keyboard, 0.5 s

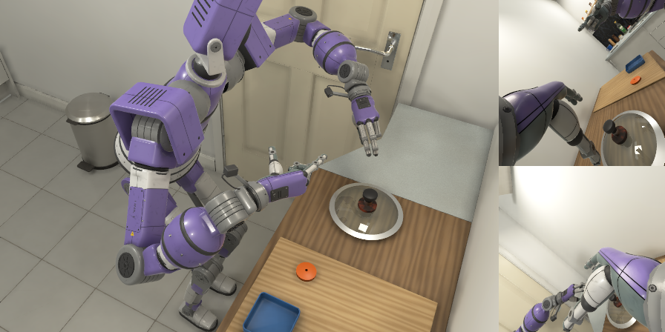R 106 735 740, 28 8 96, 96 -7 -28, 72, tips 15 -12 123, 15 105 124, 6 44 74, -10 40 66. L 330 907 946, 25 84 -48, 4 49 87, 96, tips 15 12 123, 24 -105 124, 6 -106 125, -10 -40 66. Base. Camera 1098, 0 72 69, 100 0 0

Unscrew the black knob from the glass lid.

L> a3 f4 w5 i1 j2
